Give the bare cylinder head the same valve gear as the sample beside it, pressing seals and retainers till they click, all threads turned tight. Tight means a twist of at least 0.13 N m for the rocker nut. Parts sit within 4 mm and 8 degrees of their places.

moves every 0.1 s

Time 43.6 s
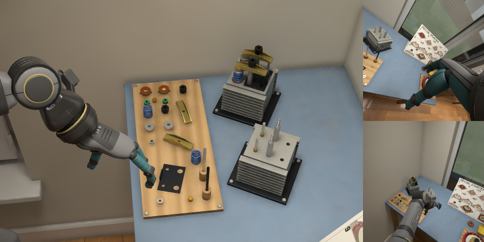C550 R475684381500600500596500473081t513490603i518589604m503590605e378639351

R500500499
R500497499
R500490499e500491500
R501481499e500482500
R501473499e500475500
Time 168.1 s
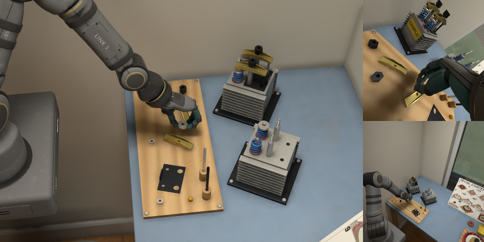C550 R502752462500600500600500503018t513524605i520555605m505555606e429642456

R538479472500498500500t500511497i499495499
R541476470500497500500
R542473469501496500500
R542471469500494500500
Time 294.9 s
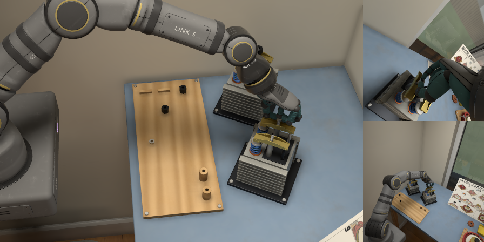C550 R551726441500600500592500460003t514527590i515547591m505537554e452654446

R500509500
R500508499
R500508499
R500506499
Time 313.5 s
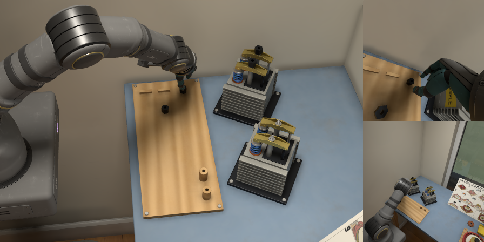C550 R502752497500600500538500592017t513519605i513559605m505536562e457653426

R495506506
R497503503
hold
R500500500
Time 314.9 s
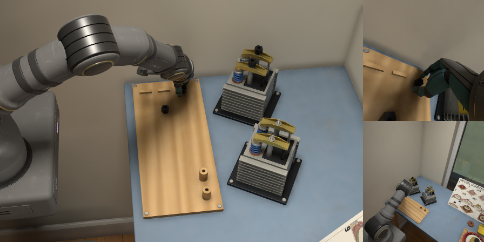C550 R501760499500600500536500593017t513519605i513559605m505536562e461658427

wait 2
Rt500504500i500498500
Rt500506500i500496500
hold
Rt500505500i500496500
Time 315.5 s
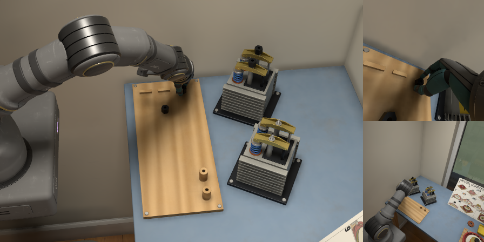C550 R501760499500600500536500593011t513523605i513556605m505536562e461659427

Rt500504500i500496500
Rt500504500i500496500
Rt500505500i500496500
Rt500502499i500498499
Rt500506498i500494498m500500499
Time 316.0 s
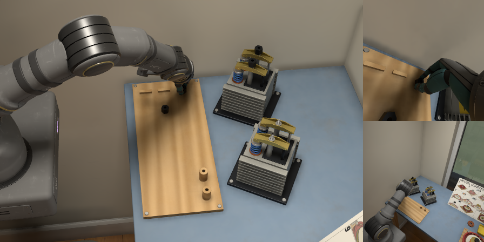C550 R501760499500600500536500593006t513527605i513553606m505536562e461659427

Rt500510497i501490497m500500497
Rt501511497
Ri502490497m500500497
Rt501511497m500500497
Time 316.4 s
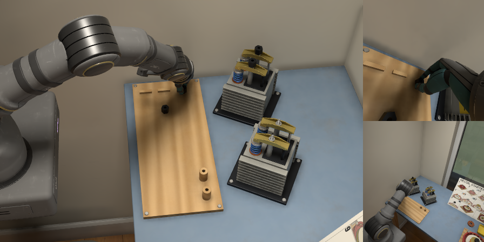C550 R501760499500600500536500593004t513528604i513552605m506536559e461659427

Ri502489497
Rm500500497
hold
hold
R500495499m500500498
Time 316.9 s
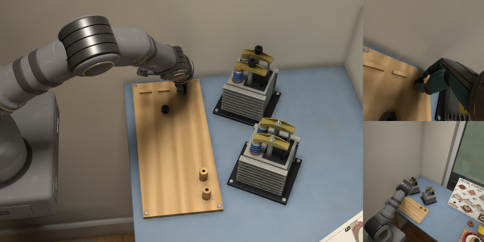C550 R501760499500600500536500593004t513528605i513552605m506537556e461659427

R501491498
R504486494
R509484490m500501498
R515482483
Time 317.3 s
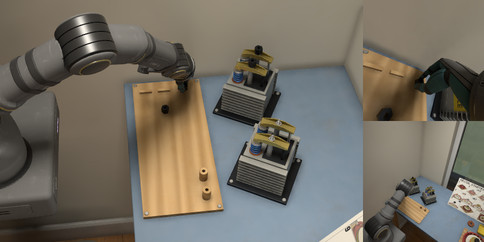C550 R502756497500600500536500593005t513528605i513552605m506537554e460656426

R520482478
R523480473
R527478470
R530475466500501500500
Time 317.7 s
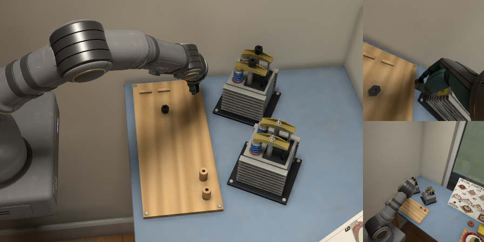C550 R510749488500600500536500593005t513528605i513552605m506538553e459655419

R533474464
R534473462
R535472461
R535472461500501501500
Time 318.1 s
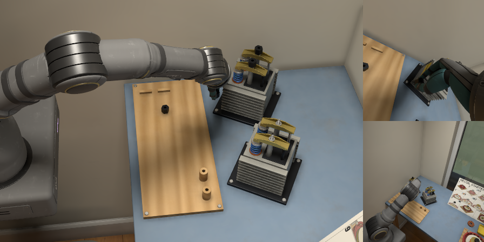C550 R521740475500600500537500593005t513528605i513552605m506538553e458654412

R535471461
R535471461500501500500
R535472461
R533473462500501500500
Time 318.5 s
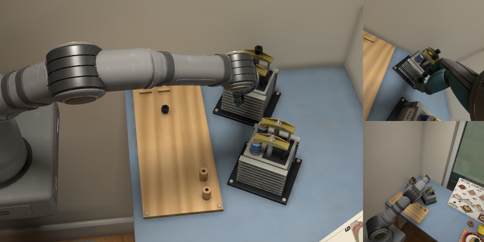C550 R534729461500600500538500593005t513528605i513552605m506538553e458656408

R532474464500501500500
R529477467
R526480471
R523485476500501500500
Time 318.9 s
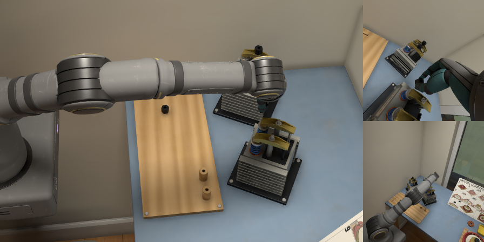C550 R544721449500600500539500592005t513528605i513552605m506538553e461662408

R519488479
R515493483
R510496488
R506498493
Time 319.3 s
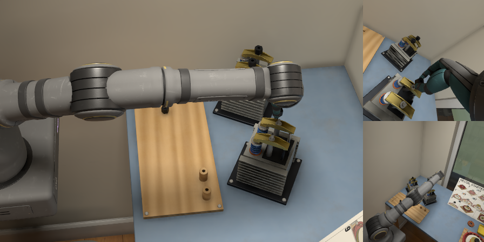C550 R550718442500600500539500592005t513528605i513552605m506538553e465669410

R503499497
hold
hold
hold
R500499499t502511496
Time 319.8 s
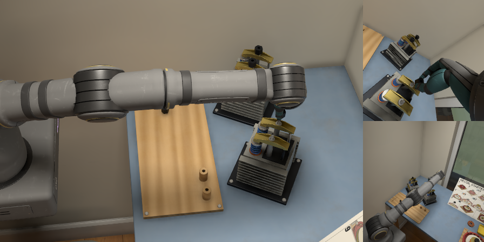C550 R551718442500600500539500592005t513528605i513552605m506538553e466671411

hold
hold
hold
R498502499
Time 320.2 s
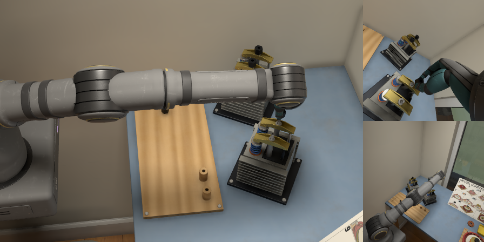C550 R551718442500600500539500592005t514528604i513552606m506538553e466671411

R497505499
R498505499
R500504500
hold
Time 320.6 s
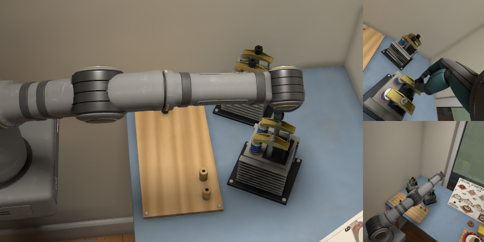C550 R551719441500600500539500592005t514528604i513552606m506538553e465670410

R501502500
R501501500
R501502501
hold
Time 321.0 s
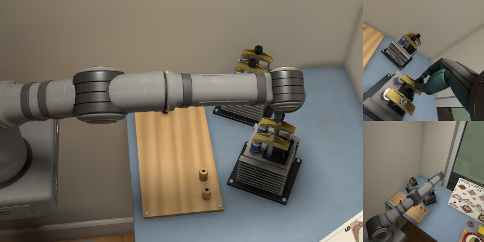C550 R551720442500600500539500592005t514528604i513552606m506538553e466671410

R501502501
R500502500
R500503499t501510497i501489496
R499503499
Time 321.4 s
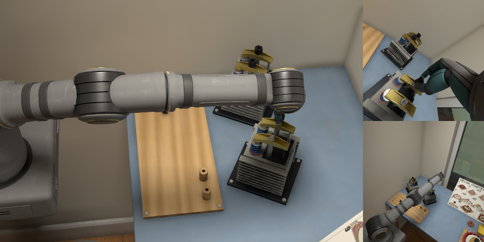C550 R551721442500600500539500592005t514528604i513552605m506538553e466671410

R499504499
hold
R500502499
hold
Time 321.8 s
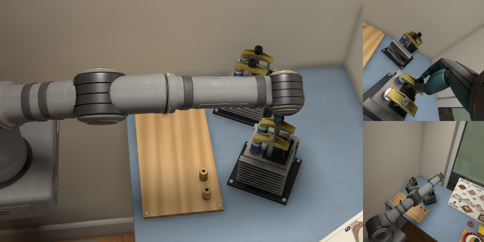C550 R551722442500600500539500592005t514528604i513552605m506538553e466671410

hold
R500499500500516500500
R500500500500532500500
R499500499500544500500
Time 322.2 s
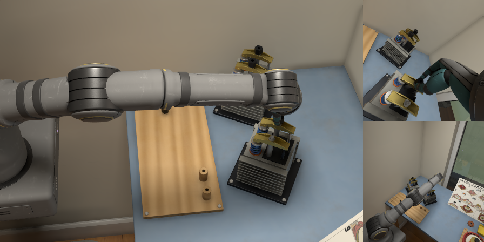C550 R551722442500600500554500584005t514527604i513552605m506538553e463665408

R499500499500546500500
R499500499500546500500
R499500499499547500500
R499501499499547500500
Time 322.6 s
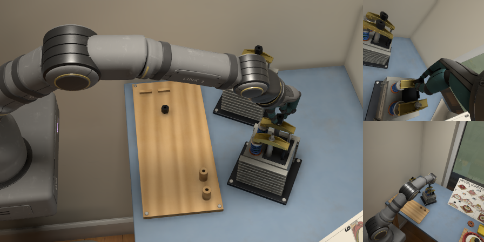C550 R551723442499600500591500542005t513528604i513552605m506538553e455651415

R499501499499547500500
R499500499500546500500
R499500499500546500500
R500500499499547500500
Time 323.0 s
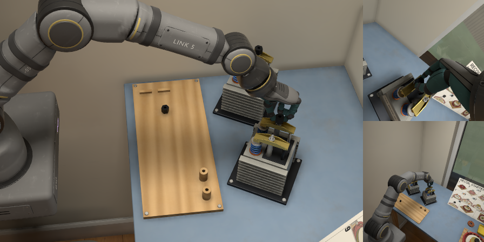C550 R551722442499600502599501486005t514528604i513553605m506538553e452648434

R500500499498547500500
R500500499498547500500t499510497
R500500499498547500500
R500500499499547500500
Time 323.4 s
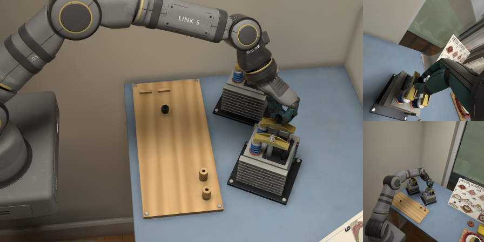C550 R551722442500600501575501434005t514527604i513552605m506538553e453657447

R500500500499544500500
R499500500499530500500
hold
hold
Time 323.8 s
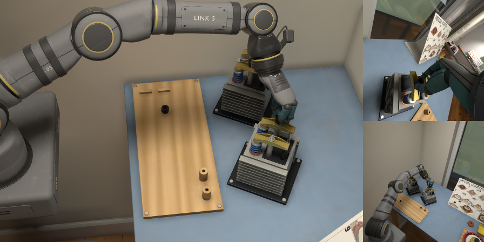C550 R551722442500600500542500409005t513527604i513551605m506538553e460671448

hold
Rt501508498i501493498
Rt500503499i500497499
Rt500499500i500501500
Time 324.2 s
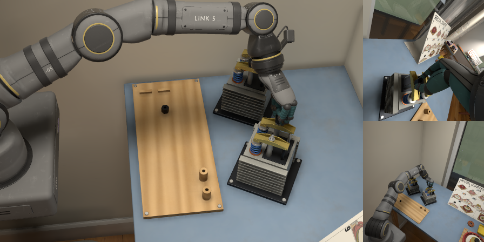C550 R551722442500600500542500409006t513527604i513552605m506538553e460671448

Rt500499500i500501500
Rt500498500i500502500
R500500499501500500500t500498500i500502500
Rt500495500i500505500m500500501
Rm500499505
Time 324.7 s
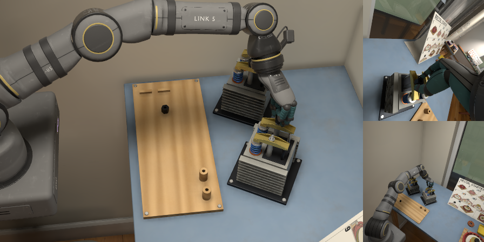C550 R551723442500600500542500409011t513523605i513555605m506538553e460671448

Ri500503500m500500505
Rm500500505
Rm500500505
hold
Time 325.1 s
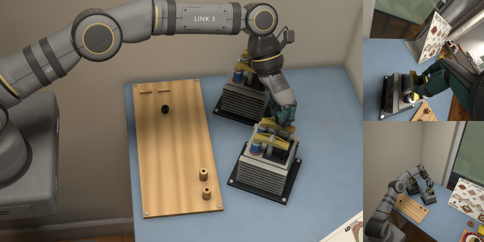C550 R551723442500600500542500409015t513520605i513558605m506537559e460671448

hold
R500493499500499500500t500499500i500501500m499500502
R499488500500498500500
R498486500500494500500
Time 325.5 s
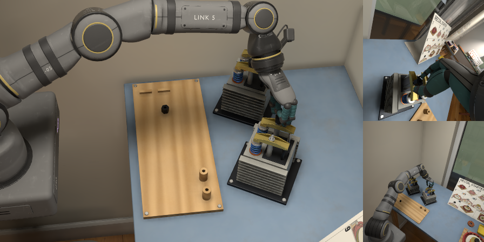C550 R551721442500600500543500410016t513520605i513559605m505537562e460670448

R497489501500490500500t500499500
R496492501500486500500
R495494502500483500500
R494496503500481500500
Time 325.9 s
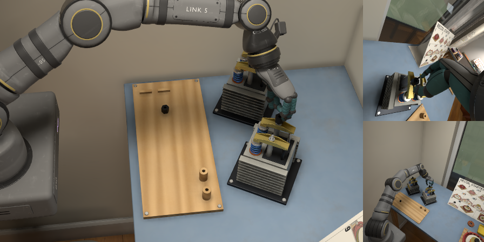C550 R549718443500600500556500417016t513519604i513559605m505537562e455662449

R494497504500479500500
R493499504500478500500
R493499504500478500500
R493500503500478500500
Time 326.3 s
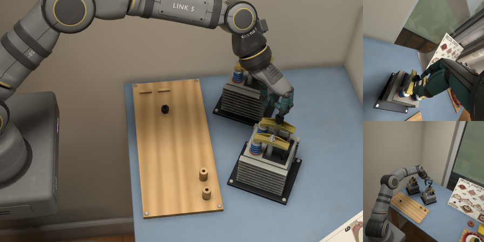C550 R547717444500600500576500435016t513519604i513559605m505537562e449653448

R493500504500478500500
R492501504500478500500
R492501504500478500500
R492503504500478500500
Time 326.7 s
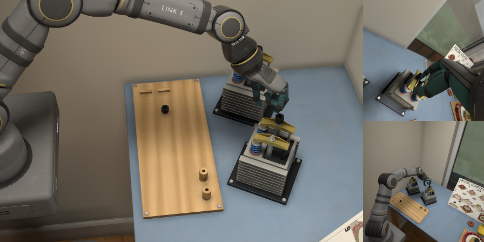C550 R544718446500600500591500458016t513519604i513559605m505537562e445646445

R492505504501478500500
R491507505501478500500
R490508505500478500500
R490509505500478501500
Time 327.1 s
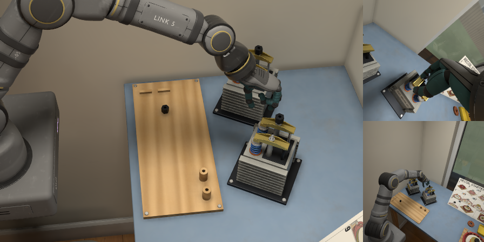C550 R542719448500600500598500481016t513519604i513559605m505537562e443642439

R490509506500478501500
R490509506501478500500
R489509507501478500500
R488510506501478500500
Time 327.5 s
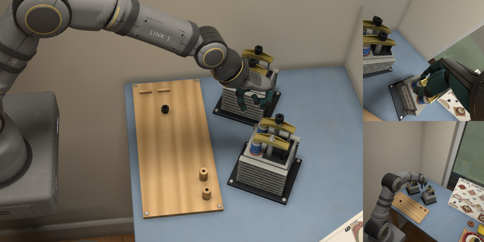C550 R538723450500600500600500509016t513519604i513559605m505537562e444640431

R488510507500478500500
R487510507500478500500
R488509507500479500500
R492506505501486500500
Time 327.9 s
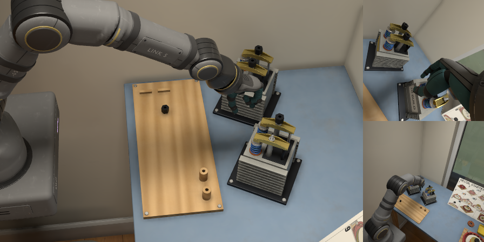C550 R533727453501600499592500538016t513519604i513559605m505537562e445640421

hold
hold
hold
hold
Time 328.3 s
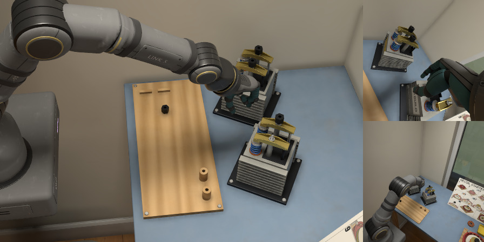C550 R532728454500600500590499543016t513519604i513559605m505537562e446641419

R495504502500492501500
R489508506500484501500
R485511508500479500500
R485511509500478500500
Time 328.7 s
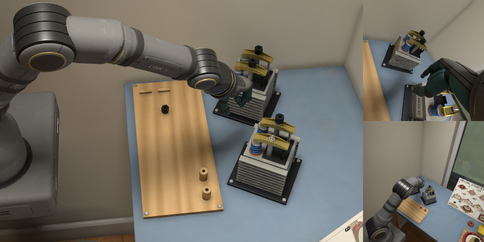C550 R528731456500600500581500559016t513519604i513559605m505537562e447642414

R484511510500478500500
R483511511500478500500
R482512512501478500500
R481512512501478500500
